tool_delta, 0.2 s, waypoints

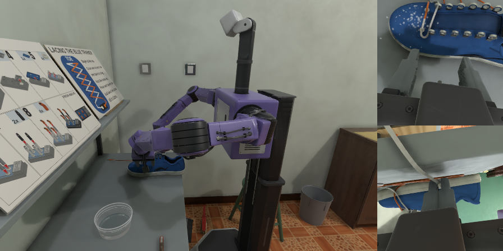R -149 542 1096, 19 53 -82, 97 1 23, 4. L -194 474 852, -6 79 61, 99 0 11, 60. Base. Camera 567, 1 31 95, 100 -2 0

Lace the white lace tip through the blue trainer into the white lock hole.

R458483491500499500496 L500500500501500500499 B500500499
